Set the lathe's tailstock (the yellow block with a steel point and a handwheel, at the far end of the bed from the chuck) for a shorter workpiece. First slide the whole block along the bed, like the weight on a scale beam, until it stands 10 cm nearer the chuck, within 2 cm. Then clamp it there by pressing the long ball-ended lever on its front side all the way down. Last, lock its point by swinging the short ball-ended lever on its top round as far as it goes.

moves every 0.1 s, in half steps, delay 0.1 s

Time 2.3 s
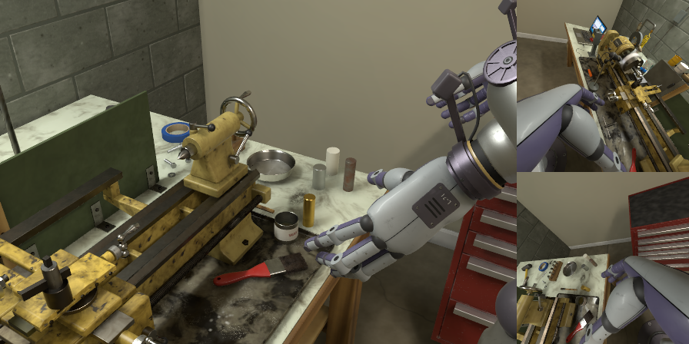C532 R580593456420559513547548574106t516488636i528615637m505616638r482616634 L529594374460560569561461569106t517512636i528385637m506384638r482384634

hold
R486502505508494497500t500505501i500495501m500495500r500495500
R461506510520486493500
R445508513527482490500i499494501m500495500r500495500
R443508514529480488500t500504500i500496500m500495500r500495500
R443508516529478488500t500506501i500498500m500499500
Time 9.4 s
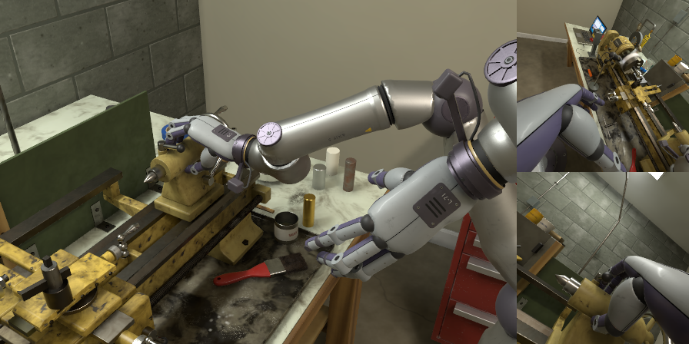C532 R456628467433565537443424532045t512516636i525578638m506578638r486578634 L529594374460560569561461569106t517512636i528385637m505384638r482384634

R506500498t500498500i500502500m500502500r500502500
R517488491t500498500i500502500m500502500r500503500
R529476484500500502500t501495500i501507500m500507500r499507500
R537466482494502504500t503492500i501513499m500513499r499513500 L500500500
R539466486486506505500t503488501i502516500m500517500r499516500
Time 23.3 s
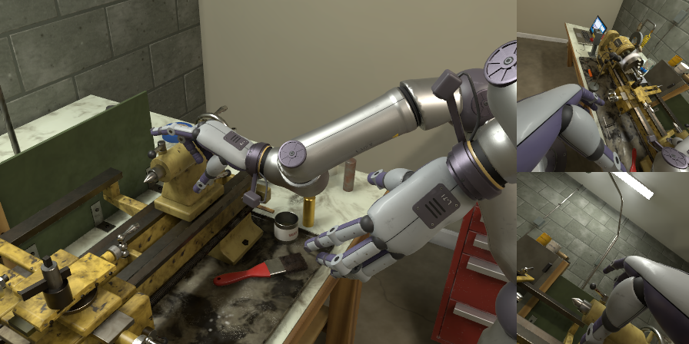C532 R465618448426558534447419526084t516489636i531641623m505537599r489531588 L529594374460560569561461569106t517512636i528385637m506384638r482384634

R580456473i498481512 L500500500
R576458473i497476514
R576456473i498482508
R568460476i499490504
R543478487 L500500500
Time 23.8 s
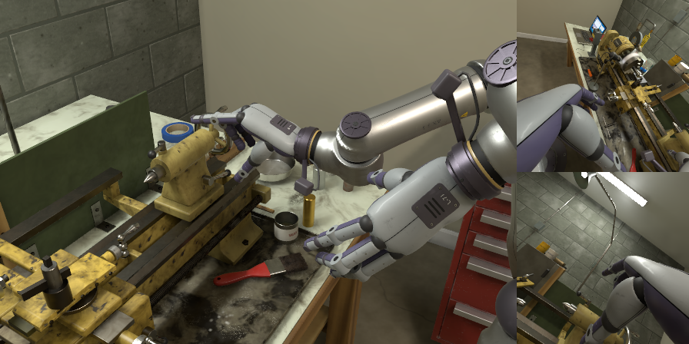C532 R485607441427558534447419526072t516488636i529616637m506537599r489531588 L529594374461560569561461569106t517512636i528385637m505384638r482384634

R516492495
hold
hold
R500500502
hold
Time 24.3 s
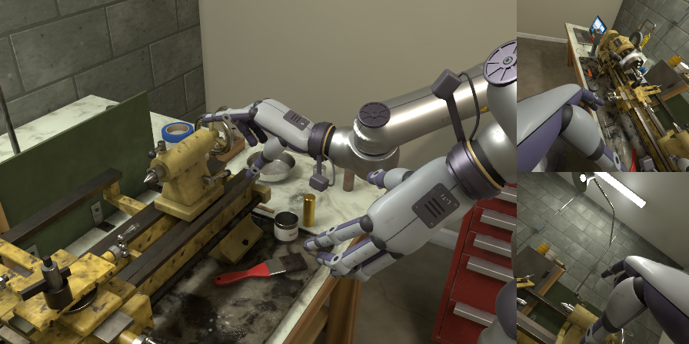C532 R487606441427559534447419525071t516488636i528614637m506537599r489531588 L529594374460560569561461569106t517512636i528385637m506384638r482384634

hold
hold
hold
hold
hold
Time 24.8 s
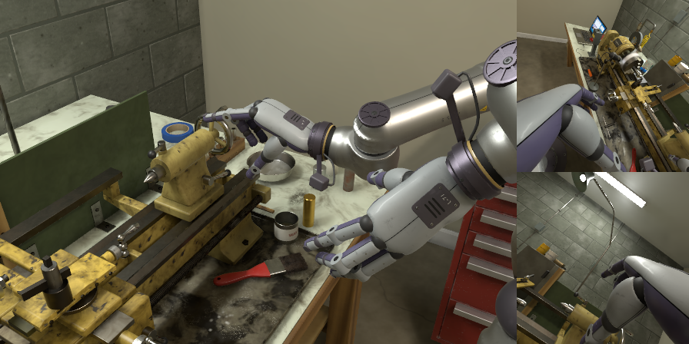C532 R487606441427559534447419525071t516488636i528614637m505537599r489531588 L529594374460560569561461569106t517512636i528385637m505384638r482384634

done
